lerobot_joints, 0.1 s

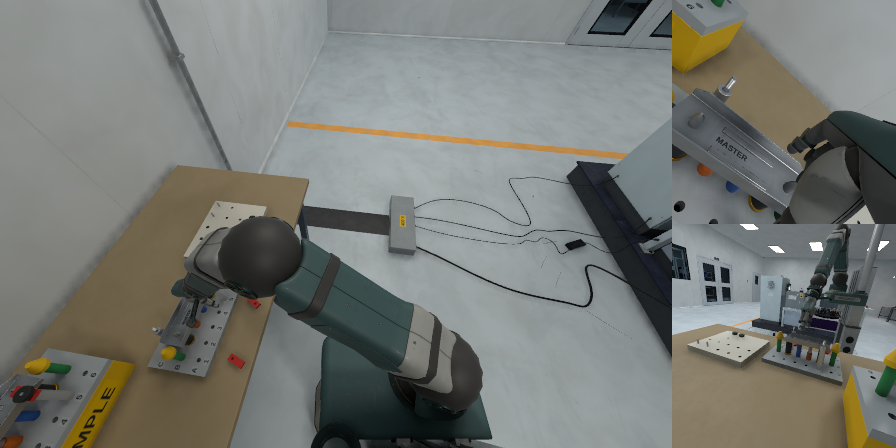R joints -69 49 96 -3 -4, 270 595 154, 5 0 -100, 30 95 2, 72, tips 15 -12 123, 16 106 124, 6 44 75. Torso joints 776. Base. Head 0 54. Camera 13 173 898, 59 0 -81, 0 -100 0
{"j1.pos": -69.4, "j2.pos": 49.4, "j3.pos": 95.9, "j4.pos": -3.4, "j5.pos": -4.1, "grip.pos": 75, "thumb_x.pos": 15.1, "thumb_y.pos": -12.3, "thumb_z.pos": 122.7, "index_x.pos": 15.7, "index_y.pos": 105.8, "index_z.pos": 123.7, "middle_x.pos": 6.2, "middle_y.pos": 43.9, "middle_z.pos": 74.9, "t1.pos": 775.5, "forward.pos": 0.0, "left.pos": 0.0, "turn_left.pos": 0.0, "pan.pos": 0.0, "tilt.pos": 53.9}

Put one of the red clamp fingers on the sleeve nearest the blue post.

{"j1.pos": -69.2, "j2.pos": 48.7, "j3.pos": 96.8, "j4.pos": -3.5, "j5.pos": -3.7, "grip.pos": 64, "thumb_x.pos": 15.1, "thumb_y.pos": -0.3, "thumb_z.pos": 124.7, "index_x.pos": 14.7, "index_y.pos": 98.8, "index_z.pos": 125.2, "middle_x.pos": 6.6, "middle_y.pos": 43.7, "middle_z.pos": 74.6, "t1.pos": 775.6, "forward.pos": 0.0, "left.pos": 0.0, "turn_left.pos": 0.0, "pan.pos": 0.0, "tilt.pos": 53.9}
